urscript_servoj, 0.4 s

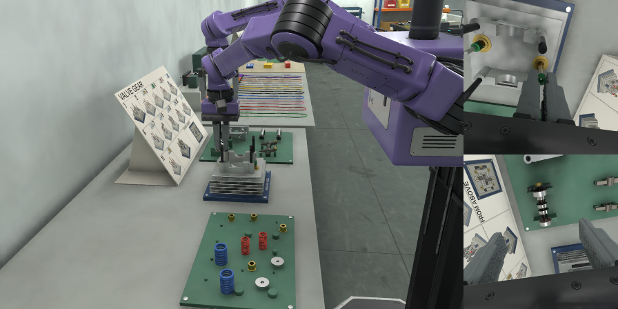R joints 130 40 48 87 -31 -95 -26, 555 -255 189, 0 0 -100, -100 3 0, 94. L joints 118 3 55 78 -30 -80 -10, 520 -22 113, 1 0 -100, 100 -3 1, 10. Torso joints 700. Base. Camera 379 941 496, 11 -91 -39, -99 -11 -3
servoj([2.2661, 0.7011, 0.8420, 1.5264, -0.5376, -1.6619, -0.4529]) # right
rq_move(0) # right
servoj([2.0642, 0.0507, 0.9658, 1.3636, -0.5278, -1.4040, -0.1669]) # left
rq_move(228) # left
set_torso([0.700])
set_base([0.000, 0.000, 0.0000])

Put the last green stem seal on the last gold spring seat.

servoj([2.2679, 0.7025, 0.8418, 1.5291, -0.5383, -1.6616, -0.4518]) # right
servoj([2.0312, 0.0403, 0.9415, 1.3699, -0.5662, -1.3502, -0.1760]) # left
rq_move(236) # left
